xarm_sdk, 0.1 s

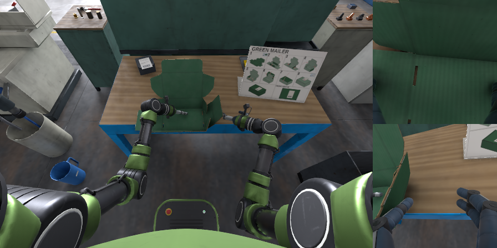R 584 -250 917, 77 16 -61, 10 -99 -13, 79, tips 0 -49 145, 12 48 147, -12 47 147. L 657 104 821, 45 4 -89, 3 -100 -3, 126, tips 0 103 127, 12 -103 129, -12 -102 129. Base. Head 0 58. Camera 97 -2 1598, 53 0 -85, 0 -100 0
right.set_servo_cartesian([584.3, -250.2, 916.9, -167.6, -51.3, -4.0])
right.set_gripper_position(535)
right.move_thumb(0.0, -48.8, 145.5)
right.move_index(11.5, 47.8, 146.9)
right.move_middle(-11.5, 47.5, 146.9)
left.set_servo_cartesian([656.7, 104.3, 820.9, -178.2, -26.8, 1.0])
left.set_gripper_position(850)
left.move_thumb(0.0, 103.0, 126.6)
left.move_index(11.5, -102.5, 128.6)
left.move_middle(-11.5, -102.0, 128.7)
base.move(0.0, 0.0, 0.0)
head.move(0.0, 58.0)

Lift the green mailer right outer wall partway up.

right.set_servo_cartesian([602.3, -210.6, 941.7, -164.8, -46.0, 0.1])
right.set_gripper_position(541)
right.move_thumb(0.0, -49.0, 145.4)
right.move_index(11.5, 48.1, 146.9)
right.move_middle(-11.5, 47.8, 146.9)
left.set_servo_cartesian([655.3, 104.8, 804.4, -178.3, -26.3, 1.1])
left.move_thumb(0.0, 104.1, 125.4)
left.move_index(11.5, -102.0, 128.5)
left.move_middle(-11.5, -98.4, 131.6)
base.move(0.2, 0.0, 0.0)
head.move(-0.1, 58.0)
